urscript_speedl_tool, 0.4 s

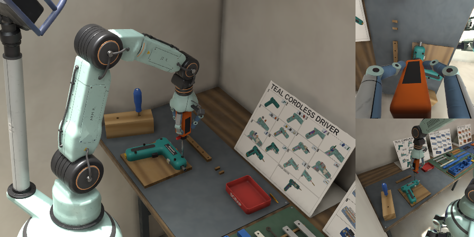R 21 1074 1406, 0 100 3, -99 1 -13, 43, tips 0 -30 146, 25 13 146, -27 14 145. Base. Camera 1263, 0 59 80, 100 0 0

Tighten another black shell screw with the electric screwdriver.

speedl(in_tool([0.002, 0.000, 0.001, 0.00, 0.00, 0.00]), a=5)
rq_move(204)
set_thumb([0.000, 0.000, 0.000])
set_index([0.000, 0.000, 0.000])
set_middle([0.000, 0.000, 0.000])
set_base([0.000, 0.000, 0.000])
